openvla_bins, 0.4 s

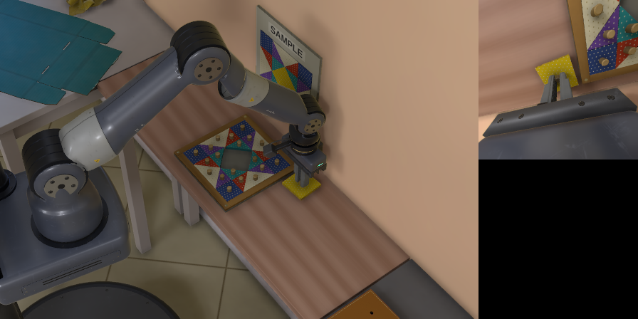R 149 47 1899, 2 65 76, -59 -61 54, 9. Base. Camera 1496, -1 -65 -76

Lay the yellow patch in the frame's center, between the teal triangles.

109 106 117 128 148 152 1 128 128 128
